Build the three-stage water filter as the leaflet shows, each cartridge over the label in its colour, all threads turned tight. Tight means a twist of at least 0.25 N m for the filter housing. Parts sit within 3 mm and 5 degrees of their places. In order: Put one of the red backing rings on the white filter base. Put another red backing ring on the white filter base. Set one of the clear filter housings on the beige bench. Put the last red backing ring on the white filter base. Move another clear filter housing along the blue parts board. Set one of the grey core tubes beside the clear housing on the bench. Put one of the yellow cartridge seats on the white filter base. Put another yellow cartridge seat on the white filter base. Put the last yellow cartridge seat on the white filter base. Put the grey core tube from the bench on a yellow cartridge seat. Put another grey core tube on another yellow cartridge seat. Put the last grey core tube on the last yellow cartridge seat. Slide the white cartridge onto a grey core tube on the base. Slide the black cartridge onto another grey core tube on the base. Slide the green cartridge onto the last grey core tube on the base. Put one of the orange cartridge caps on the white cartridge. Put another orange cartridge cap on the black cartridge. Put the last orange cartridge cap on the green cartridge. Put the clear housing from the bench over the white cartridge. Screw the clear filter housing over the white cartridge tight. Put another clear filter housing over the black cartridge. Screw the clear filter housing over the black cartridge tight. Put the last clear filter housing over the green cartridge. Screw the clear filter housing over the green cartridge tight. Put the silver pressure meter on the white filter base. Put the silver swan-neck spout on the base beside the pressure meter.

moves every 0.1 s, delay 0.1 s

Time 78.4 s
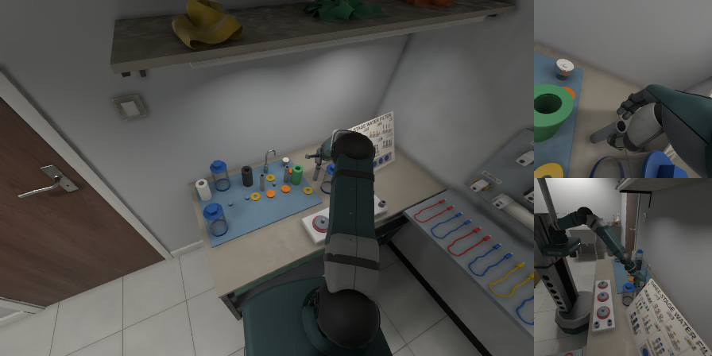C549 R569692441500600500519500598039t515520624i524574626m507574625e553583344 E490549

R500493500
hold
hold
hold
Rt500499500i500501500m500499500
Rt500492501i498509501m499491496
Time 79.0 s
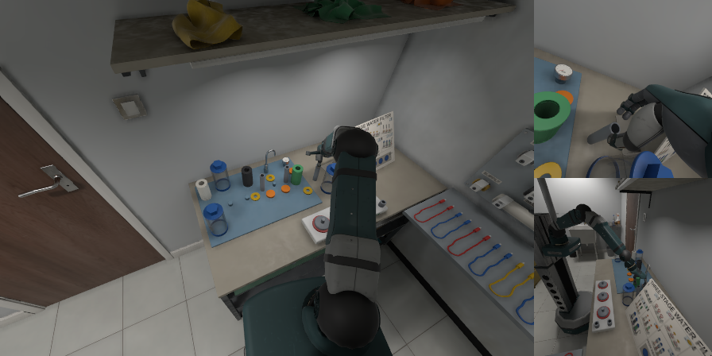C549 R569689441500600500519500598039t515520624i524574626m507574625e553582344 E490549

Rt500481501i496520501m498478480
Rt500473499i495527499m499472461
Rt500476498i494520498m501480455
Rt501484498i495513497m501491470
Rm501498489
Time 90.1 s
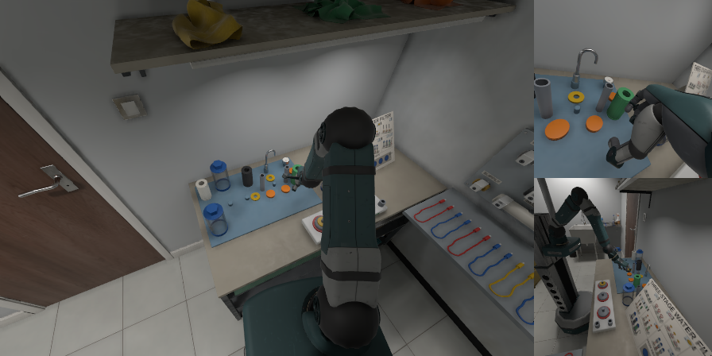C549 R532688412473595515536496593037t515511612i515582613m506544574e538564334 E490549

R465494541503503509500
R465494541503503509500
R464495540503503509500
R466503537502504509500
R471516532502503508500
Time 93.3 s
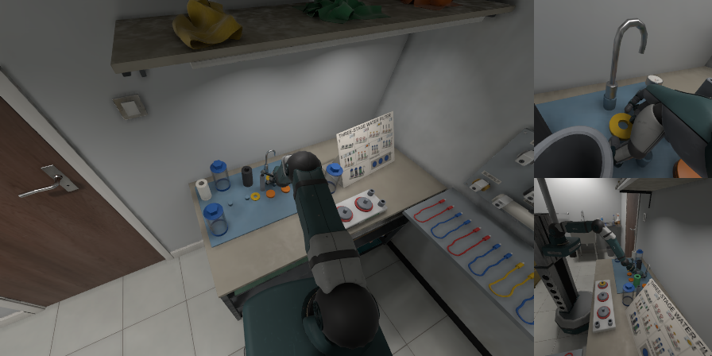C549 R505720442454586523544499590036t516512611i515582613m506544574e526606351 E490549

Rt501511495i502489495
Rt501512495i502488495
hold
Rt498497502i499503501
Rt498499502i499501501m500500498
R500501500t499502502i500498501m500500497
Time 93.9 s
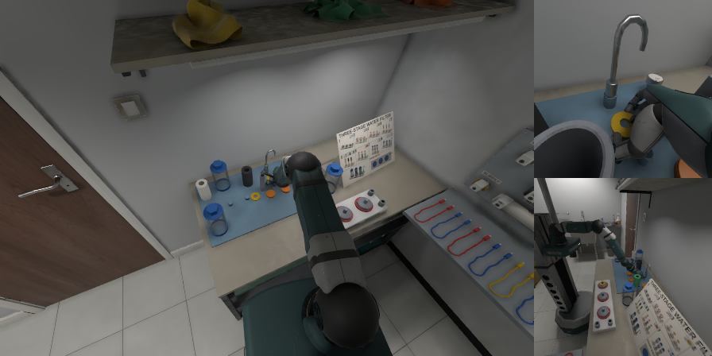C549 R505720442454586523544499590029t516517609i516577610m506544574e527606351 E490549

Rm500500497
Rt500503500i501496499m500500497
Rm500500497
Rm500500497
Rt499503499i500497498m500500497
R500492500m500500497
R500475500m500500497
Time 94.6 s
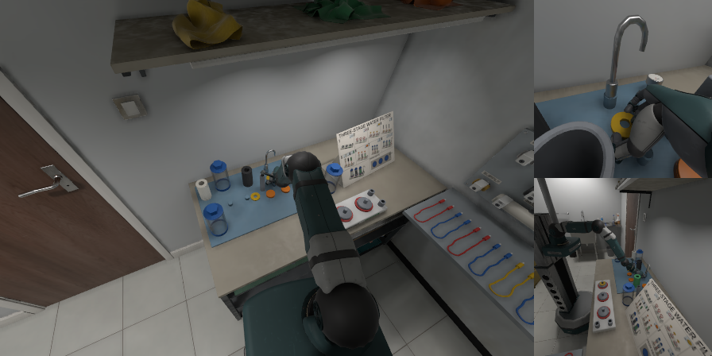C549 R505720441454586523544500590028t516517609i516576609m506544568e526605351 E490549

R501457501t501506497i501495497m500500497
R501448500m500500497
R502445499499501500500
R506446496t501506498i501494498m500501498
R516453490500502500500i501493499
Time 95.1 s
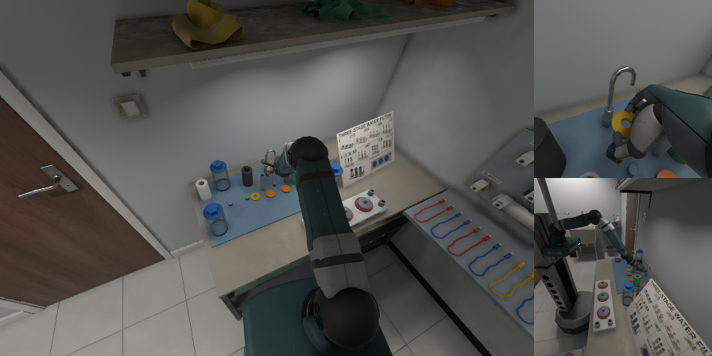C549 R506696441454586523545500589027t517518607i516575607m506544564e528583345 E490549

R529467482500504500500
R540482477500506500500
R545496473500508500500
R547505472499508500500
R547508471499508500500
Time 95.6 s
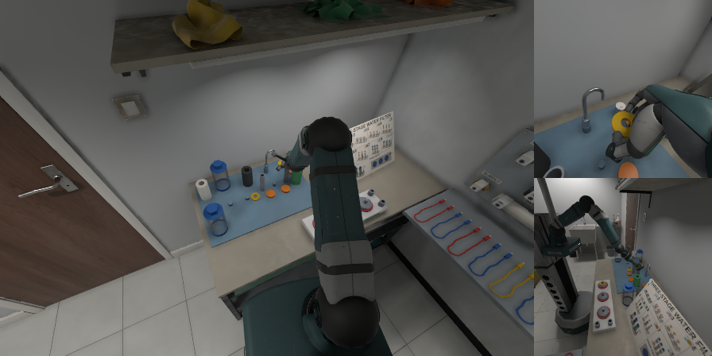C549 R524685430456585528554500584027t517519607i517575608m506545563e537569338 E490549

R547509470500508500500
R547509469500509500500
R547509469500509500500
R546509469500509500500
R546509468499510500500
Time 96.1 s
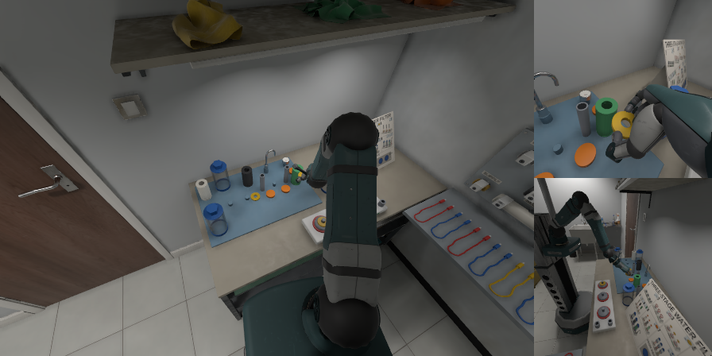C549 R548689414461585535567500574027t517519607i517575608m506545563e548566335 E490549

R546509468499510500500
R545509467500510500500
R545509467500511500500
R545510466500511500500
R544510465499511500500
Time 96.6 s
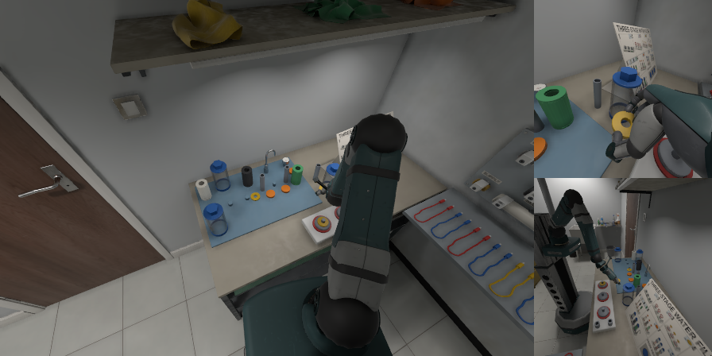C549 R572694397468585542580500560027t517519606i517575608m506545563e561566332 E490549

R542510466499511500500
R539510469500510499500
R530511476500508499500
R520511485500505500500
R511508492500503500500
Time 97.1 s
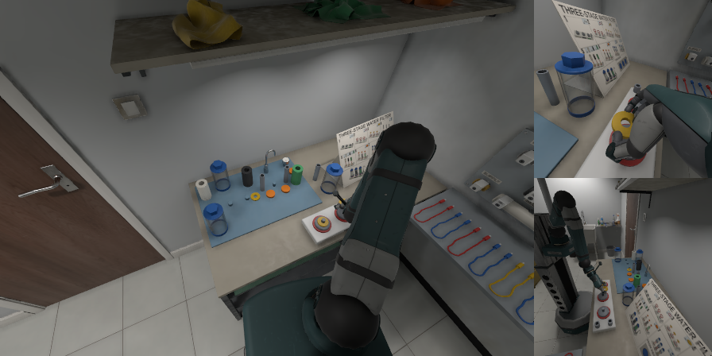C549 R590699383476586546589500546026t517519606i517575608m506545563e572570330 E490549

R505504496
hold
hold
hold
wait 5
R499503500
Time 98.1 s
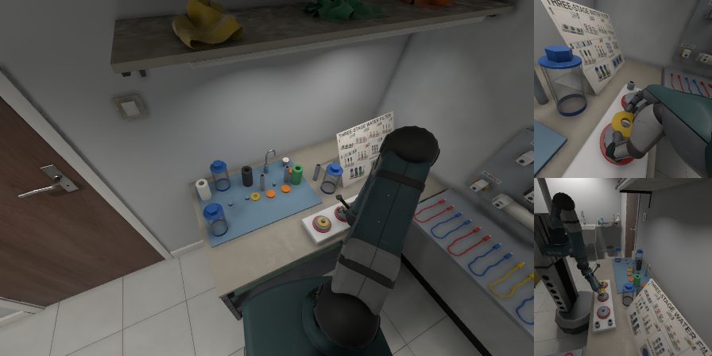C549 R592701381477586546590500544027t517519606i517575608m506545563e573571330 E490549

R498507500
R499509500
R500510501
R500514500
R500516500
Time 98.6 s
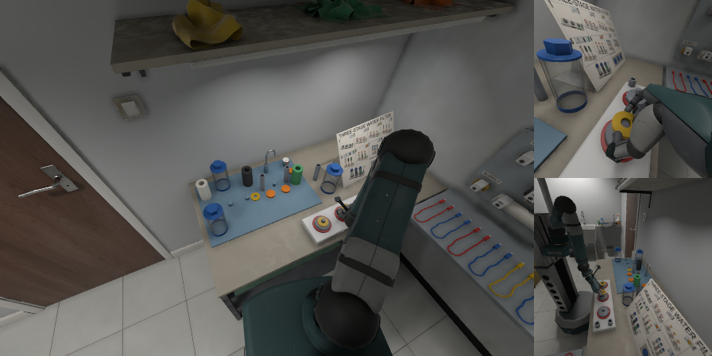C549 R592706381477586546590500545027t517519606i517575608m506545563e574575332 E490549

R500514500
R500508500
hold
R500501499
hold
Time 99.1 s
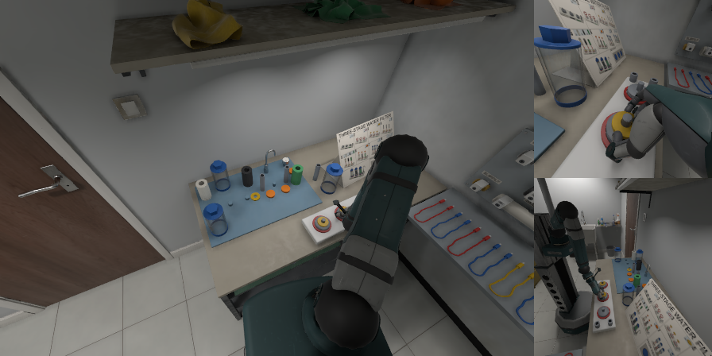C549 R592710381477585546590500545027t517519606i517575608m506545563e575579334 E490549

R500500500
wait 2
Rt500503500i500497499
Rt500499500i500499500
Rt499498500i500502500
Rt499496502i499504502
Rt499494505i499506505m500499503
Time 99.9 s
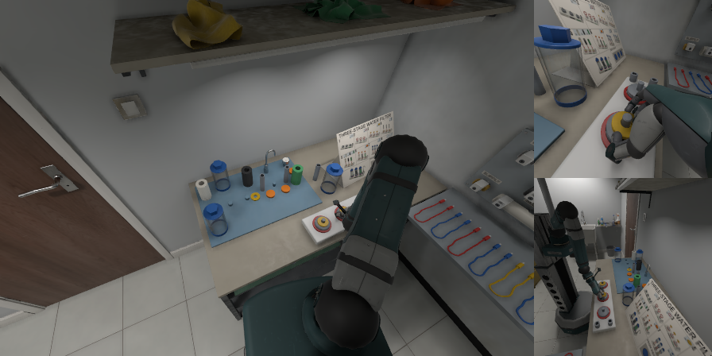C549 R592710381477585546590500545029t517517607i516577608m506545563e575579334 E490549

Rt499494506i499506506m500499507
Rt499497503i499504504m500498507
Rm500499507
Rm500500505
Ri499504501m500500503
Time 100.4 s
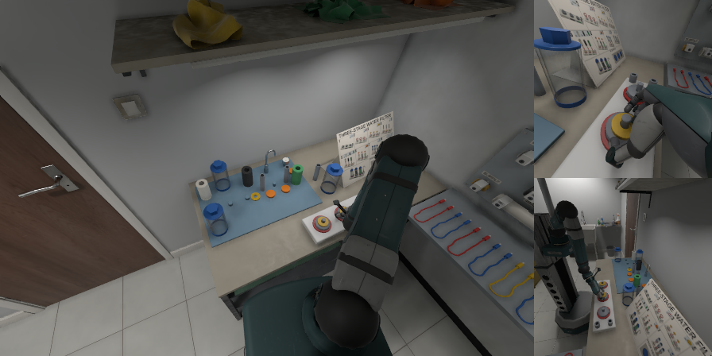C549 R592710381477585547589499545035t515512612i516580613m506543571e576579334 E490549

Rm500500503
Ri498504501m500501504
Ri498504501
Rm500501504
Rm500501504
R500493502i498504501
R500476502m500501503
R496460504499498500500i500500501
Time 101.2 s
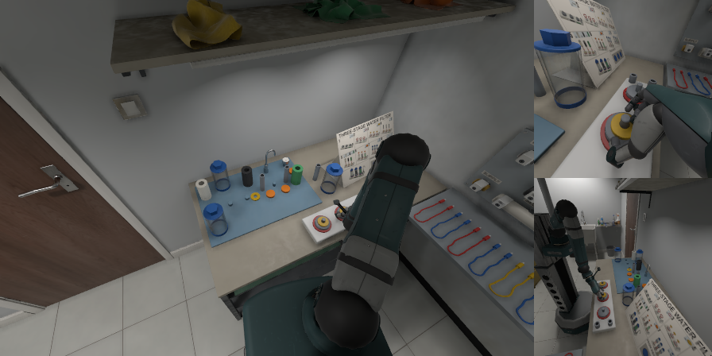C549 R592705381477585547590500545038t515512612i514585614m506544577e574575332 E490549

R489452504498496499500i501497500m500500499
R479460508497491497500i501497499m500500498
R467476513496487496500
R459489516495484495500
R456494517495482495500
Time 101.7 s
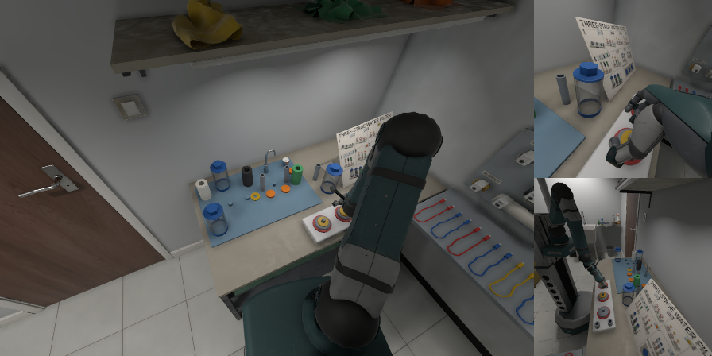C549 R579689385474589537580498560037t515512612i515582613m506544575e563559325 E490549

R454495517496482494500
R454495516497482494500
R454495515496482495500
R453495515496482495500
R453495515497482494500
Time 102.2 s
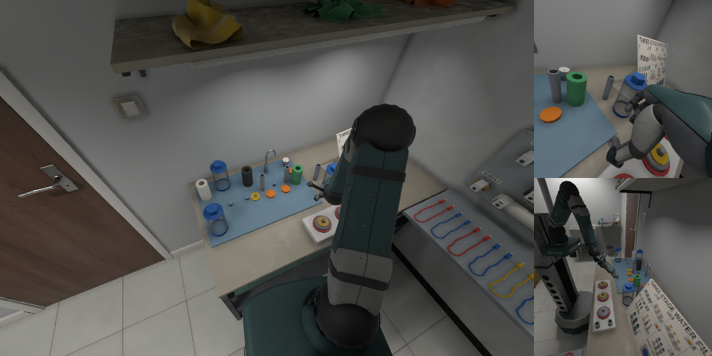C549 R556687393475594522556496583037t515512612i515582613m506544575e550556327 E490549

R452495514497482494500
R452495514497482494500
R452495513498482494500
R451496512498483494500
R450495512498483494500
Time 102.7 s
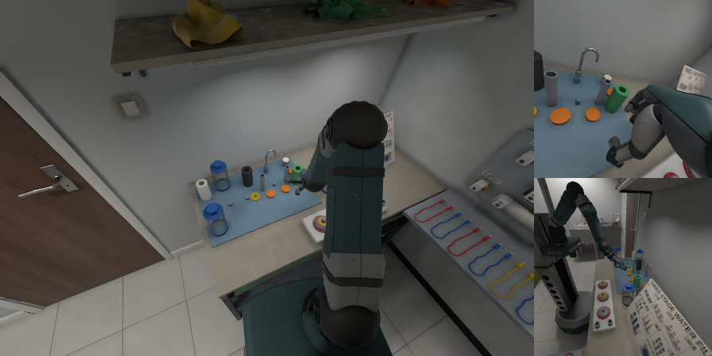C549 R532684400481598509525496597037t515512612i515582613m506544575e538556327 E490549

R450495512498482494500
R450495511499482494500
R449495510499482494500
R449495510499482494500
R448495509499482494500
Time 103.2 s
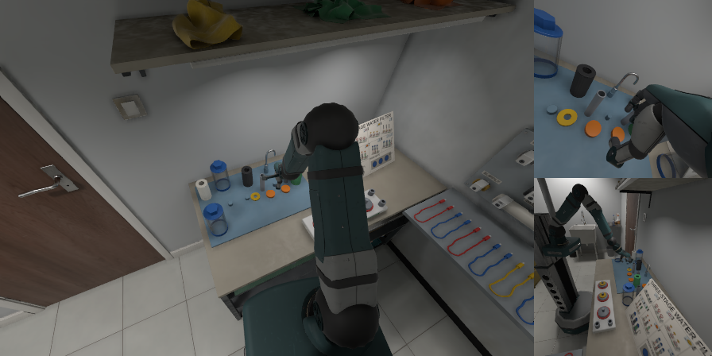C549 R507682406491600502492498600037t515512612i515582613m506544575e527557328 E490549

R447497508499483494500
R453508507500485495500
R465526505500488496500
R479543502500493498500
R491552501
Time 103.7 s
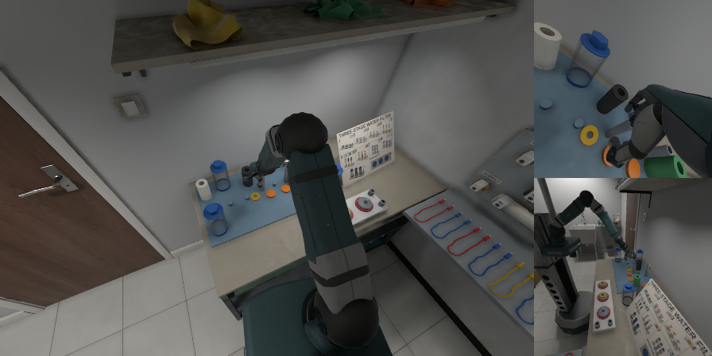C549 R487691409500600499469501595037t515512612i515582613m506544575e516567333 E490549

R497553500
R499550499
R500540499
R500527499
R500514500
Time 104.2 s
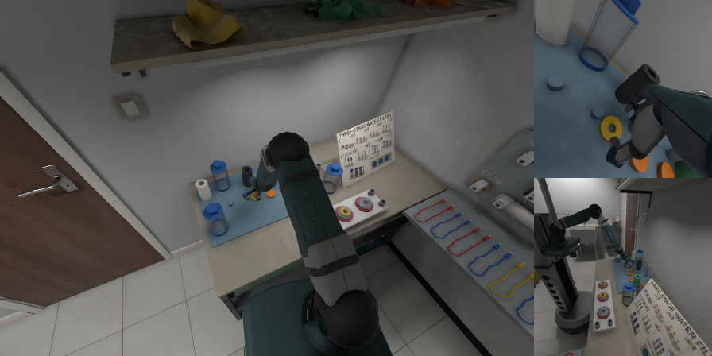C549 R487714409500600499469500595037t515512612i515582613m506544575e513584342 E490549

R500506500
hold
hold
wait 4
R501503500i500499500
R501507501
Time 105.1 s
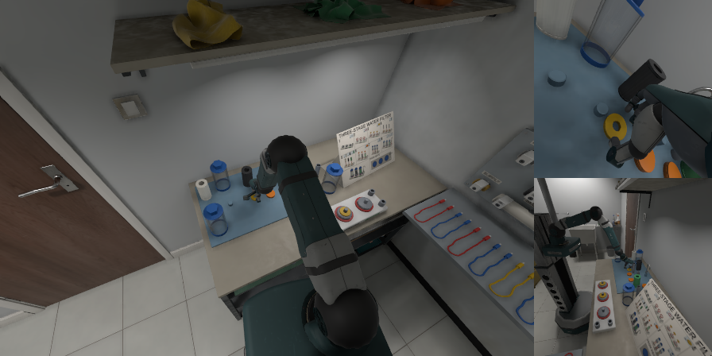C549 R486716409500600500469500595037t515512612i515582613m506544575e513586343 E490549

R501510501
R501511500
R500509499
R500506500
hold
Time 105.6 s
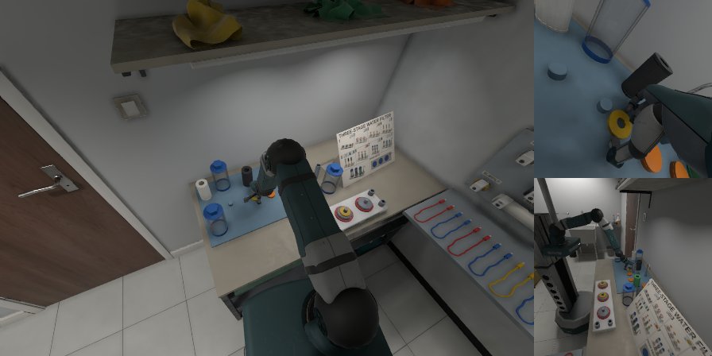C549 R487720409500600500469500595036t515512612i515581613m506544575e512589344 E490549

Ri500501500
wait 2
Rt502512495i502489495
Ri502488495
hold
Rt499496502i499503501m500499499
